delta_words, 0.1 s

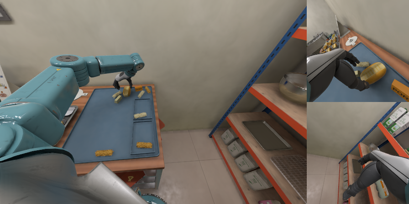R 460 223 97, 0 100 0, 52 0 85, 96, tips 15 -12 123, 21 106 124, 4 106 125. L -195 409 572, -1 98 17, 100 0 3, 66, tips 15 -6 125, 21 -88 126, 4 -88 126. Base. Head 32 44. Camera 494, 0 69 72, 100 0 0

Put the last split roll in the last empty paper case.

R right 1 L down 2 away 5 tipaway 0 close 1t500500500i500500500m500501500 B500500500 E499500
